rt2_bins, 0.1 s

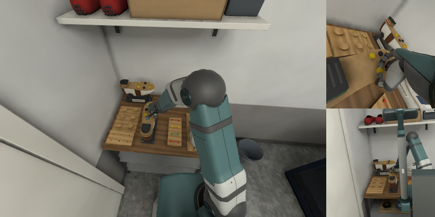R 520 291 129, 0 0 -100, 86 51 0, 5, tips 13 33 108, 23 60 109, 6 45 69. Base. Head 5 50. Camera 17 179 813, 64 6 -77, 9 -100 0

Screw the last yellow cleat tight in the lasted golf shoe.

0 128 128 128 129 128 128 255 128 128 128 127 128 128 128 128 128 128 128 128 128 128
